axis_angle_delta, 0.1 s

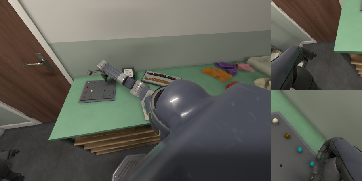R 701 -359 38, 0 0 -100, 90 -44 -1, 7, tips 17 31 107, 18 62 108, 6 44 74, -10 40 66, -22 39 59. L 442 220 150, 0 0 -100, -100 0 0, 96, tips 15 12 123, 21 -106 124, 4 -106 125, -13 -107 122, -28 -104 102. Base. Head -50 48. Camera 85 -60 598, 43 -51 -75, -76 -65 0

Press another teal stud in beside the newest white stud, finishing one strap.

right position: 0.0 0.0 0.0; rotation: 0.14 -0.83 -0.54 0.1; gripper: 0.6; thumb: 0.0 0.0 0.0; middle: -0.1 0.0 0.0; ring: 0.0 0.0 -0.1; little: 0.0 -0.1 -0.1
left position: 0.0 0.0 0.0; rotation: 0.60 0.80 0.01 0.1
base: 0.0 0.0 0.0
head: 0.1 0.0
